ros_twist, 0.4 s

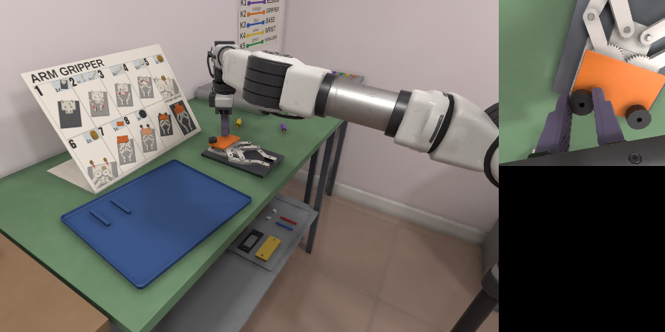R 869 -196 56, 0 0 -100, -53 85 0, 22. Base. Camera 362 499 467, 43 -73 -53, -85 -53 4

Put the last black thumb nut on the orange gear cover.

twist: {linear: {x: 0.000, y: 0.000, z: 0.000}, angular: {x: 0.02, y: 0.00, z: -1.95}}
gripper: {position: 0.000}
cmd_vel: {linear: {x: 0.000, y: 0.000}, angular: {z: 0.000}}
